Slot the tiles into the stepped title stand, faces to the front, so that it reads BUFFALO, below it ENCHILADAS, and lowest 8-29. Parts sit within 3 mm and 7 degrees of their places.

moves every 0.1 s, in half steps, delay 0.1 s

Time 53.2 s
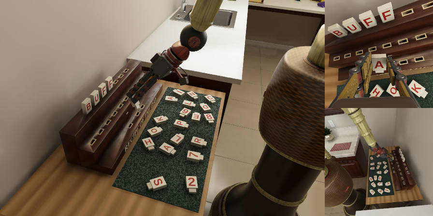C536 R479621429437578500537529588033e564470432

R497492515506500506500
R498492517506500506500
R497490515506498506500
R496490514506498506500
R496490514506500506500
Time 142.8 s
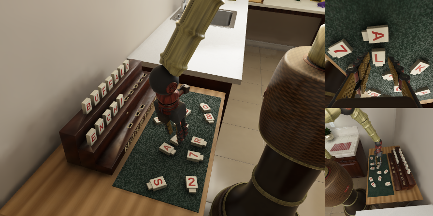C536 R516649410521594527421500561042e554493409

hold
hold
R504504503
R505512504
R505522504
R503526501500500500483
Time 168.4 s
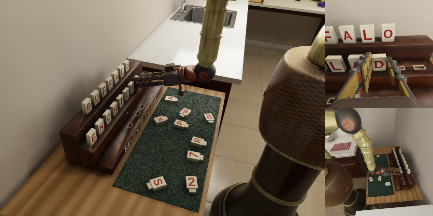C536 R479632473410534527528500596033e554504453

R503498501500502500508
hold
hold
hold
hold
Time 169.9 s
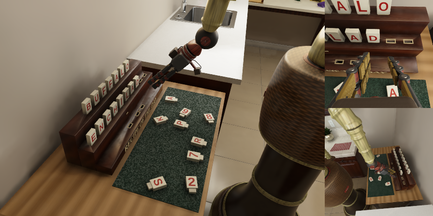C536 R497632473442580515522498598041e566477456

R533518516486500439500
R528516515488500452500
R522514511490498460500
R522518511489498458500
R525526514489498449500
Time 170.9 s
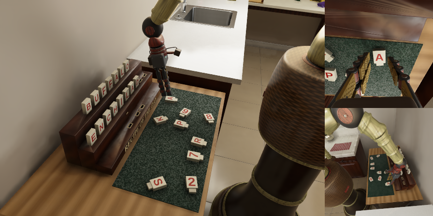C536 R509647480529595495516500599041e552493466

R508512503
hold
hold
hold
R499504498
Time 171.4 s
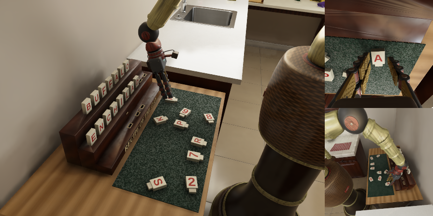C536 R510649480534594495515500599041e549500467

R499510498501498502500
R502520499
R504526500500500500484
R504518500
hold
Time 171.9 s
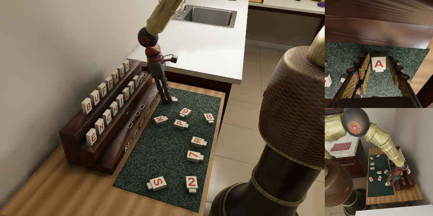C536 R509655480534594495515500599041e548503467

hold
hold
hold
hold
hold
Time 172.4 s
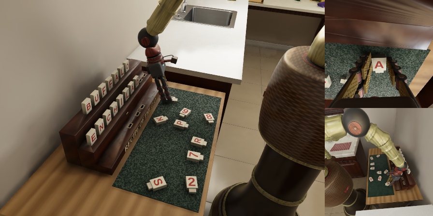C536 R509655480534594495515500599034e547504467

hold
hold
R503494501
R503476501
R502456499500500504500
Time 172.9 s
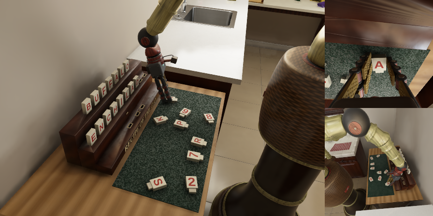C536 R509654480534594495515500599033e547504467

R498444501504502516490
R492442502508504532500
R484442504509506547500
R476444506512506557500
R472450508512506561500
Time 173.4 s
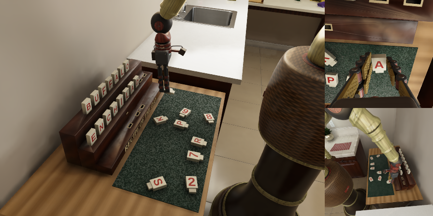C536 R506641481506600500518498598033e557485465

R468452508513504563500
R465456507515504562500
R463458508517504561500
R463462508517504561500
R463466508516504564500
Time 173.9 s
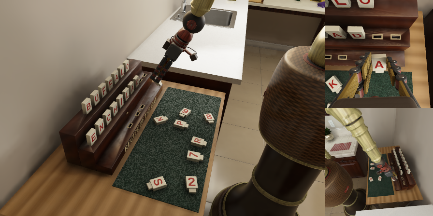C536 R496629483451586515524497597033e569472462

R463472508516504564500
R463476508515504562500
R466486509514502556500
R472496508512502548500
R479506507507500535500
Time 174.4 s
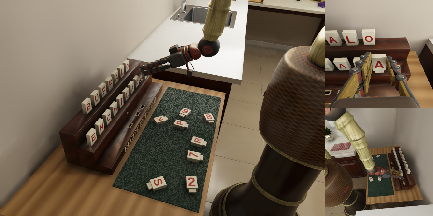C536 R486624485415547526528499596033e565485462

R485512506504500520500
R493510504
Re467516506
Re472506506
Re476506506
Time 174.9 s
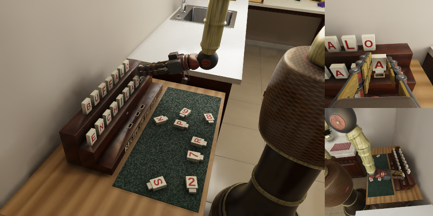C536 R483626486410535527529500596033e560497463

Re481508503
Re483506502
Re483506502
hold
R504498500
R506500499
R506504499501500502500
R504506500
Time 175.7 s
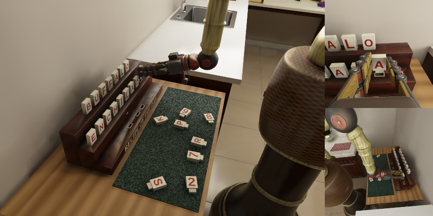C536 R483627486410535527529500596033e558498464

R503506501
R503506501
R503506501
R503504501
R503504501
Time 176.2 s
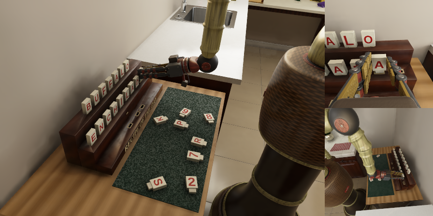C536 R483629486410534527529500596033e557501464

R503504501
R503506501
R503506501
R503506501
R503504501
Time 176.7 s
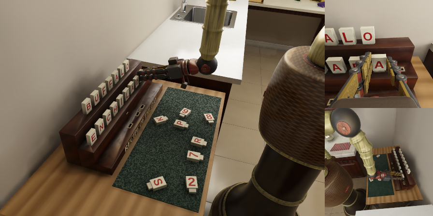C536 R483632486410534527529500596033e557503464

hold
hold
R503498501499500498510
R503498501497500499509
hold
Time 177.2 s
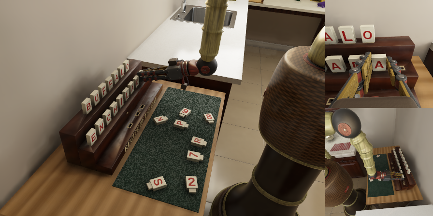C536 R483632486410534527529500596033e556504464

R502498499500500500500
hold
R503496501
hold
hold
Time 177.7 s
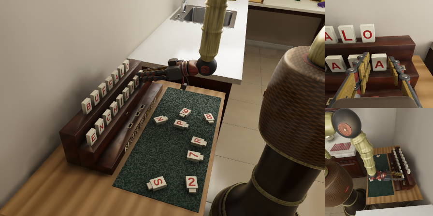C536 R483633486410534527529500596042e556504464

R514490497
R531484490
R541480479509494495500
R539482463522486486500
R532484445535474477500
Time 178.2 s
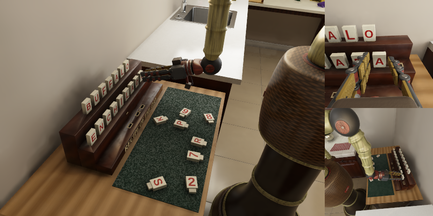C536 R488630483410535526527497596042e558501463

R525490428548464470500
R521496416555456467500
R518500409556452468500
R517502407555450471500
R517502407553448472500
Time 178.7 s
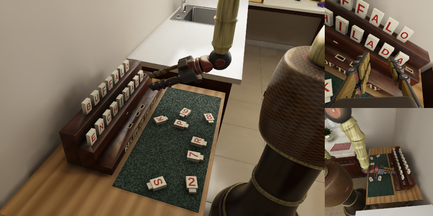C536 R494629464414550515488453588042e561490452

R515504408550446474500
R512504408549442477500
R513508405548440479500
R512506403547440482500
R513508405547438482500
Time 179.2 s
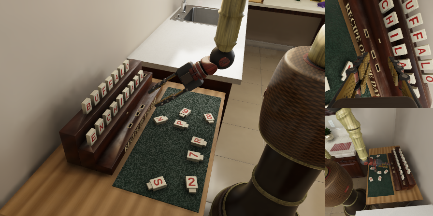C536 R497631438424565500440430538042e563482438

R511508406545436483500
R510508409542434485500
R512510408541434487500
R510512409541432487500
R510512409539432488500
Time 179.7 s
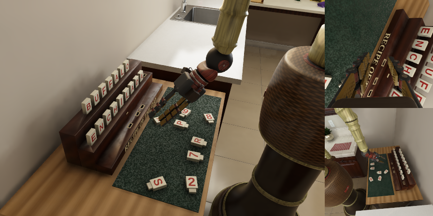C536 R500635412438578489428438467042e566478424

R509512409538430491500
R511514410536428490500
R510514411536428490500
R507516415535428493500
R509520418532428492500
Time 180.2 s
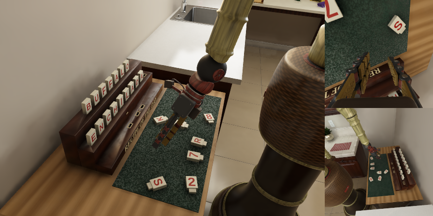C536 R502639388456588484465467412042e567478410

R510522420532426492500
R508520430528430494500
R509520443524440494500
R508520460520456496500
R508520473513472500500
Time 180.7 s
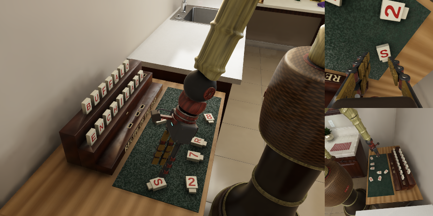C536 R503646368472595487526494404042e566485399

R506516486504484500500
R504506495500494500500
hold
hold
hold
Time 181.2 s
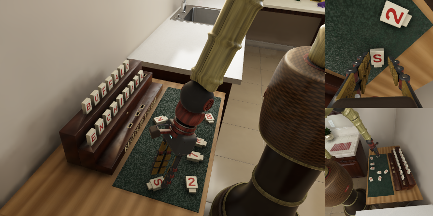C536 R504650364475596489539500408042e565489395

hold
R505498504502500499500
R506500508
R506502506
R504506503
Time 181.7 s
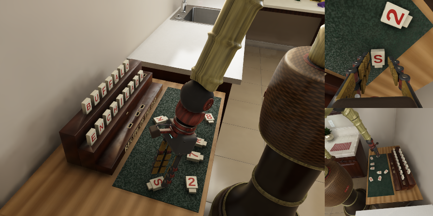C536 R504650365475596489539500408042e565489395

R503516501
R503524501500502500483
R503516501
R504504500
hold
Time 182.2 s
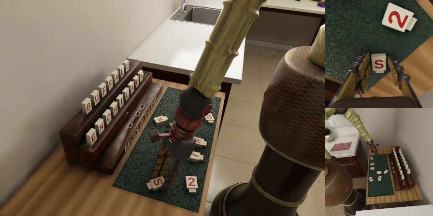C536 R504655366476596490539500408042e563493395

hold
hold
hold
hold
hold
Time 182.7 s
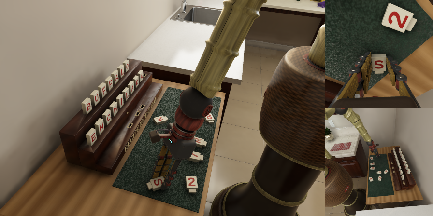C536 R504655365475596490539500408033e564493395

hold
R503494501
R503476501
R505454504499502503500
R503438519493518504500
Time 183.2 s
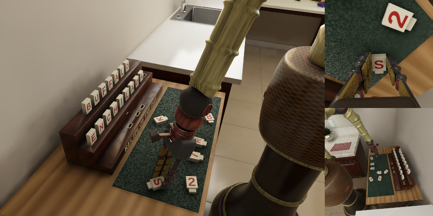C536 R504653365475596490538500408033e564492395

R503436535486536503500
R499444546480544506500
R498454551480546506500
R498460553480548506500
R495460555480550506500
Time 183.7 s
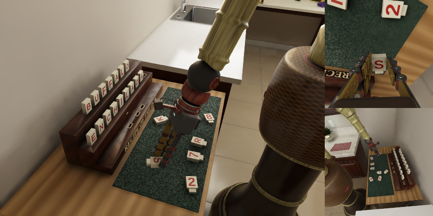C536 R504639375467593485509488401033e571480405

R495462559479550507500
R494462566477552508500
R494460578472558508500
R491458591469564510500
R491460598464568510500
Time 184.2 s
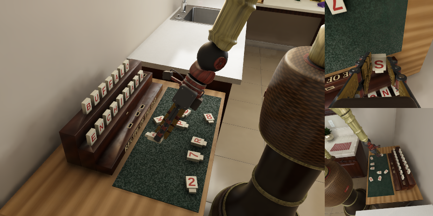C536 R502629391454587484463465414033e578473417

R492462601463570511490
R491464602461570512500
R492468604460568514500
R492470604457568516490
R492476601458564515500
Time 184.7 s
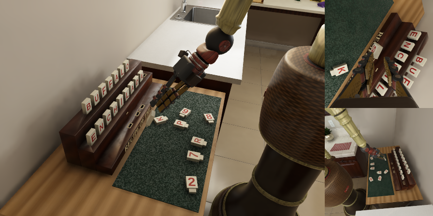C536 R498620419437577489429437469025e582469431

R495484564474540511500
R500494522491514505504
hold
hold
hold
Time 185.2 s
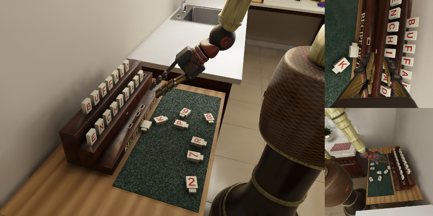C536 R497617433429570495430429505021e583469437

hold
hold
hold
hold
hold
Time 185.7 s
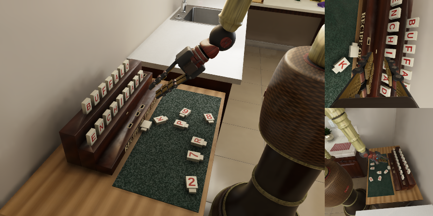C536 R497617433429570495430429504025e583469437

hold
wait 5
R502500499490510494539
R500504500482520487500
R496508500474532480500
R493514499465544473500
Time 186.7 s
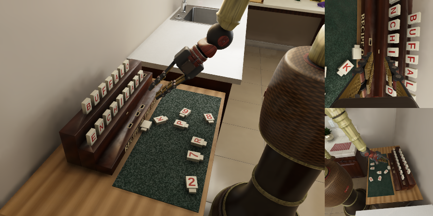C536 R497618433433574495426435518025e582469437

R490522498461556469500
R490526498461564464500
R487528498463570463500
R487530498465572464500e457530496
R489532497471568466500e453534497
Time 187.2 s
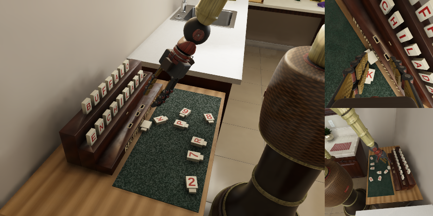C536 R493626432457590498440473576054e576470436

R491528500477566469500e452538498
R490530498481568469500e449544498
R492538497485574467500e442556497
R489538497489572470500e444560496
R492534497493562474500e451560497
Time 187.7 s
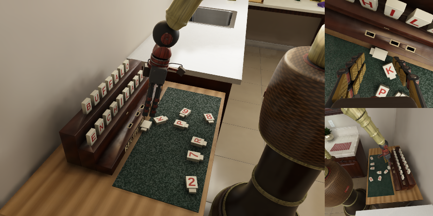C536 R490636431486599499498500600064e564480435

R499530498496546480500e461554498
R500524500500530487500
R503516501502516495500
hold
hold
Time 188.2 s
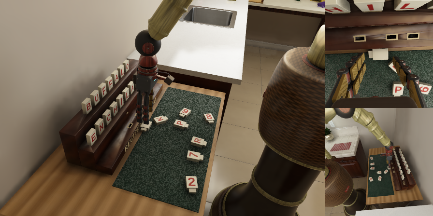C536 R489644431500600500530500596064e555491434

hold
R503498501
R500508500
R502518499
R502526499
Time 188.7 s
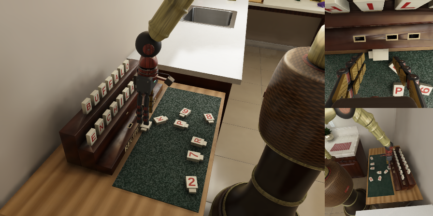C536 R488645431500600500529500596064e555492434

R502528499
R502528499
R504528500
R503524501
R504522500
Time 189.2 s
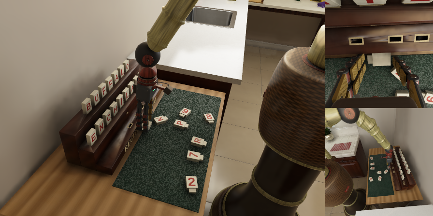C536 R488654430500600500529500596064e552498434

R503510501
R503502501
hold
R504496500498500501483
hold
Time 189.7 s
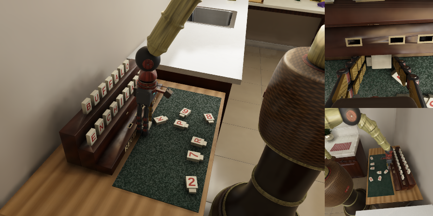C536 R488657430500600500529500596064e551501434

R503496501
hold
hold
hold
hold
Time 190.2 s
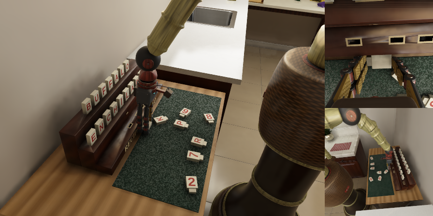C536 R488656430500600499529501596056e551501434

hold
hold
R503496501500500500490
R504492500
R506476499
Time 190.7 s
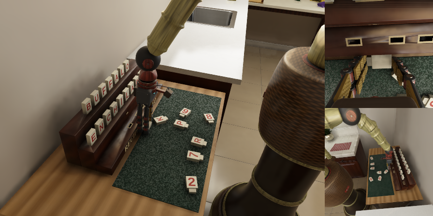C536 R488656430500600499529501596055e551501434

R513460491
R540460470
R568474448
R577490441
R570500445
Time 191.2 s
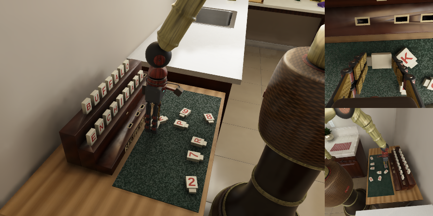C536 R498650423499600500529501596055e556492430

R555510459
R536512474
R519506488
R508500498
hold
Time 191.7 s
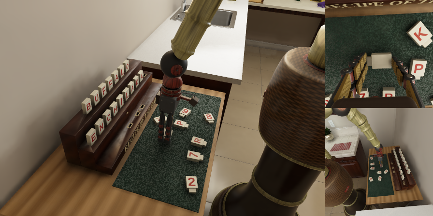C536 R508652414500600500529500596055e560490424

hold
hold
R502500499
R502502499
R503504501
R503504501
